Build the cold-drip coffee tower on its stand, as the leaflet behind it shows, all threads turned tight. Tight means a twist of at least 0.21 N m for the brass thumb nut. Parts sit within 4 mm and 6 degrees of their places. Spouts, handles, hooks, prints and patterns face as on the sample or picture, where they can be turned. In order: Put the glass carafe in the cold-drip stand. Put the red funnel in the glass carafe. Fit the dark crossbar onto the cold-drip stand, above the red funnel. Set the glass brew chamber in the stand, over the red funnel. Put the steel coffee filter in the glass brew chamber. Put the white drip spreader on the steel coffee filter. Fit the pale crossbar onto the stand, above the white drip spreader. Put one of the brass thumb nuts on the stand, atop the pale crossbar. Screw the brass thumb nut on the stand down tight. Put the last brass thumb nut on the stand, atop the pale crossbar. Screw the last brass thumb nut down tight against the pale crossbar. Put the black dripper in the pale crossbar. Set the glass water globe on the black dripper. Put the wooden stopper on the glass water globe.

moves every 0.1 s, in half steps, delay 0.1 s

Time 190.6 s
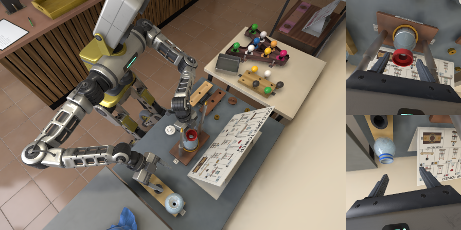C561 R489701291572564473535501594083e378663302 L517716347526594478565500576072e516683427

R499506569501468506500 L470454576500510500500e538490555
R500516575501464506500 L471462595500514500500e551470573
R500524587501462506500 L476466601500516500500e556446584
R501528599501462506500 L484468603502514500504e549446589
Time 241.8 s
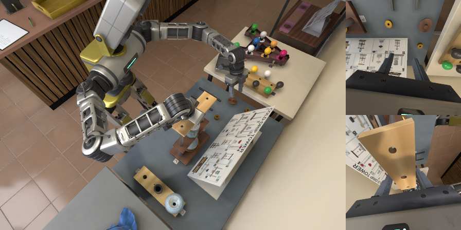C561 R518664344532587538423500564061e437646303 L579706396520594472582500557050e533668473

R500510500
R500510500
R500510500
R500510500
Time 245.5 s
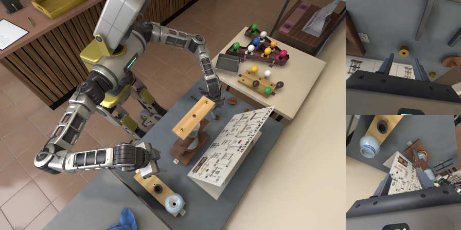C561 R484689298543589513471500596066e389660298 L560743387525594476569500572050e530686470

R470592449500524502500
R472596457500522502497
R475600464500522502500
R482600473500522502500
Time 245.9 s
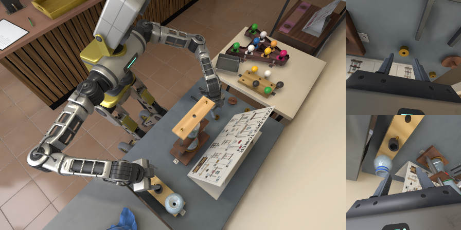C561 R477710288543590505489500599063e382663300 L560743387525594476570500572050e530686470

R489592480500520502500
R494574489500516502500
R499550494500510502500
R503526496
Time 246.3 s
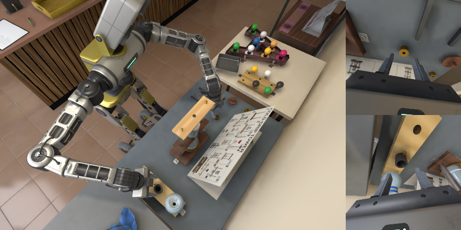C561 R475726284542591500501500600063e382664300 L560743387525594476570500572050e530685470

R502510498
hold
hold
L500504500
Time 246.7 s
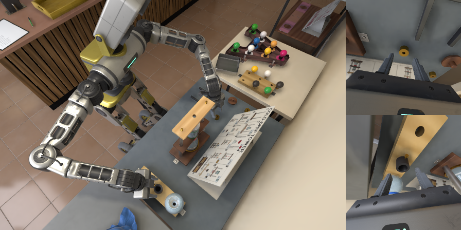C561 R475730284542591499503500600063e384665300 L560743387525594476570500572050e530685470

L502510500
L502520498
L503528496500500500497
L503534494
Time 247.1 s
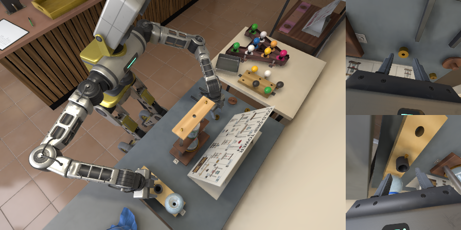C561 R475730284542591499503500600063e384665300 L561747387525594476569500572049e529687469

L505532497
L502522498
L500514498
L500506498
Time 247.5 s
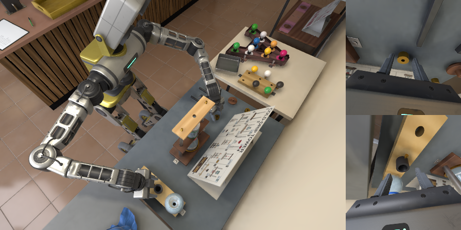C561 R475730284542591499503500600063e384665300 L561752386525594477569500572047e528690468

hold
hold
L500500500500500500460
L500500500500500500460
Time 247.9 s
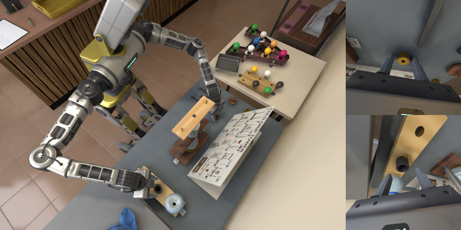C561 R475730284542591499503500600063e384665300 L561752386525594477569500572030e528690467

L500500500500500500470
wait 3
L500488500
L500470500
L500440498500502500500
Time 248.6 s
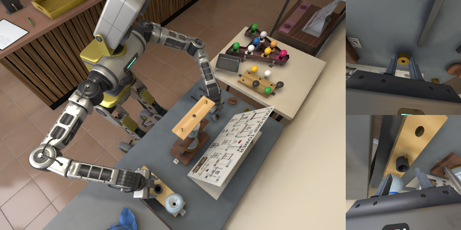C561 R476730284542591499503500600063e384665300 L561751386525594477569500572030e528689468

L496418497
L492400497500504500500e515450506
L488392496500504500500
L485388494500504500500
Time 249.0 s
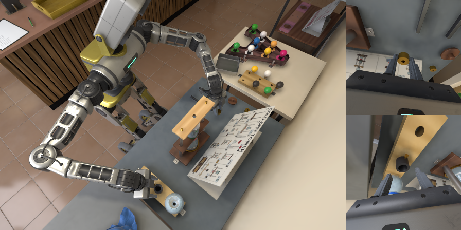C561 R475730284542591499503500600063e384665300 L560729385524594476571500570030e531679469

L481388493500506502500
L475390490500506500500
L472392487500506500500
L470392485500506500500
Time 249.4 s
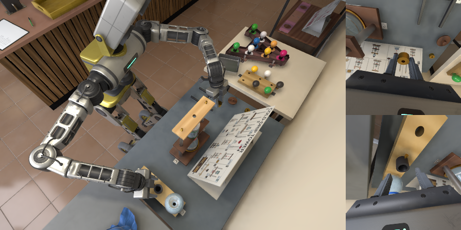C561 R475730284542591499503500600063e384665300 L555706383523594475574500567030e533670467

L471392481500506500500e502442472
L471392479500506500500e497438465
Re498500500 L472394475500506500500e494440463
L470396471500506500500
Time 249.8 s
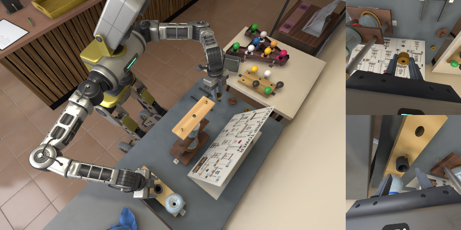C561 R475730284542591499503500600063e383665300 L548683379522594474577500564030e532658461

L469396465500506500500
L462408456500506500500
R500500500 L456420444500506500500
L449448435500506500500
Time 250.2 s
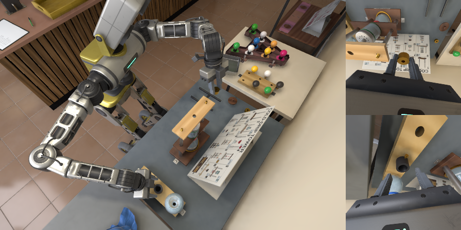C561 R475730284542591499503500600063e384664300 L542665371520594473580500561030e530648452

L447480435500506500500
L461506451498504500500
L480514475498502500500
L493512491
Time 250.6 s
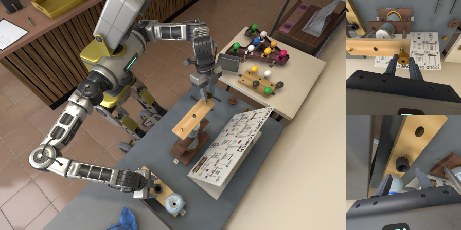C561 R475730284542591499503500600063e384665300 L532662359519594472582500558030e524644439

hold
hold
hold
L500504500
L500510500
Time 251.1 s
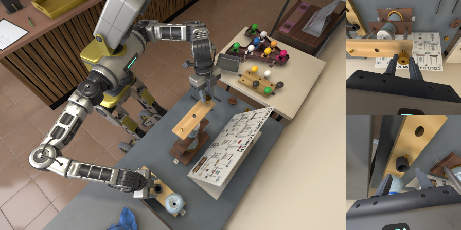C561 R475730284542591499503500600063e383664300 L532663359519594472582500558030e524644438

L500514500
L500514500
L500512500e503500507
L500510500
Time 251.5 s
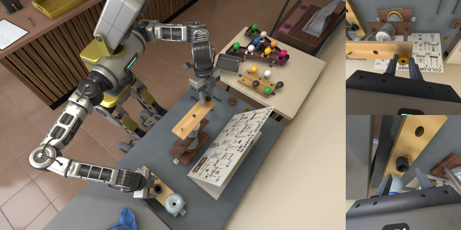C561 R475730284542591499503500600063e383664300 L532666359519594472582500558030e525645439

L500504500
hold
hold
L500500500500502500512
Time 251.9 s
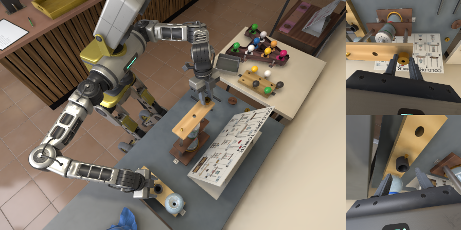C561 R475730284542591499503500600063e383664300 L532666359519594472582500558030e525645440

hold
L500500500500500500500
hold
L500500500506500503500
L500500502517500511500
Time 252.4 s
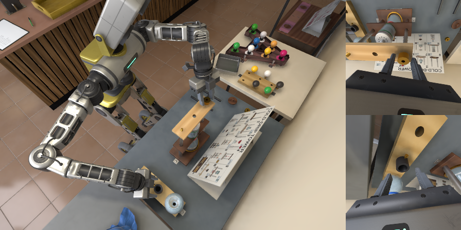C561 R475730284542591499503500600063e384664300 L532666359519594472582500557042e525645439

L498500502524500516500
L498502502526500516500
L498504502526500516500e463474454
L500502502525500518500
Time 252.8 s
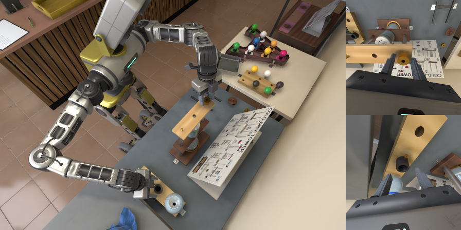C561 R475730284542591499503500600063e384665300 L532667359508599489582500557042e518641430

L500500502520500513500
hold
hold
L500500500500500500500
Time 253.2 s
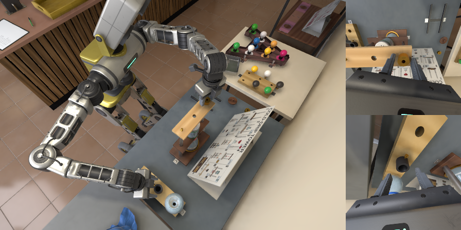C561 R475730284542591499503500600063e383665300 L531667360500600500582500557042e513639424

hold
hold
hold
L502500500500500500481
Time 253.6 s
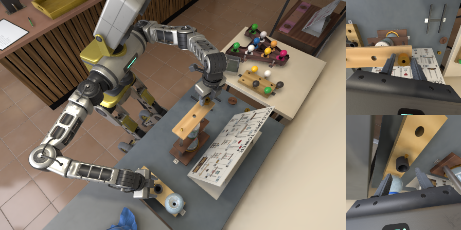C561 R475730284542591499503500600063e383665300 L531667360500600500582500557042e513639424

L502500500500506500500
L500500500500518500500
L500502500500552500500
L500502500500586500500
